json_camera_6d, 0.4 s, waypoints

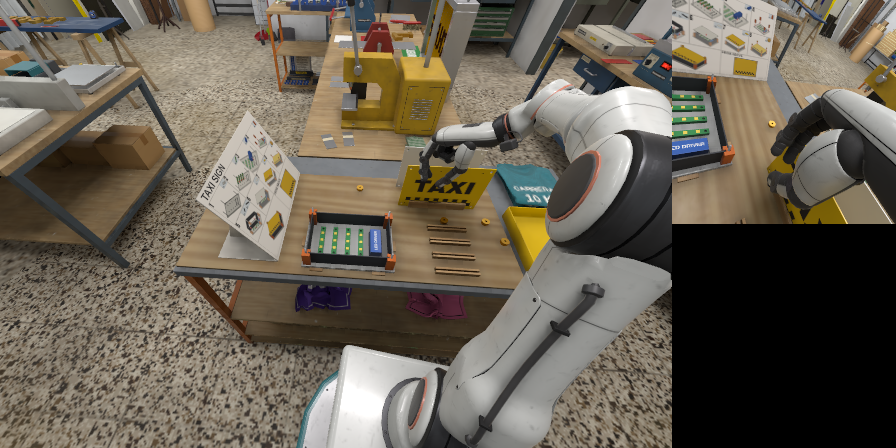R 281 -132 739, -16 65 74, -69 -61 39, 21, tips 21 45 176, 34 88 178, 9 88 178, -14 58 94, -31 55 84. Base. Head 11 51. Camera 708, 0 -63 -78
{"arm": {"position": [0.281, -0.132, 0.739], "rotation": [-0.708, 0.450, -0.544, -0.688, -0.613, 0.389], "gripper": 0.021, "thumb": [0.021, 0.045, 0.176], "index": [0.034, 0.088, 0.178], "middle": [0.009, 0.088, 0.178], "ring": [-0.014, 0.058, 0.094], "little": [-0.031, 0.055, 0.084]}, "base": [0.000, 0.000, 0.000], "head": [0.200, 0.887]}

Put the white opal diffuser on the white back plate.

{"arm": {"position": [0.395, -0.224, 0.774], "rotation": [-0.920, 0.134, -0.369, -0.331, -0.769, 0.547], "gripper": 0.021, "thumb": [0.021, 0.045, 0.176], "index": [0.034, 0.088, 0.178], "middle": [0.009, 0.088, 0.178], "ring": [-0.014, 0.058, 0.094], "little": [-0.030, 0.055, 0.084]}, "base": [0.000, 0.000, 0.000], "head": [0.200, 0.887]}
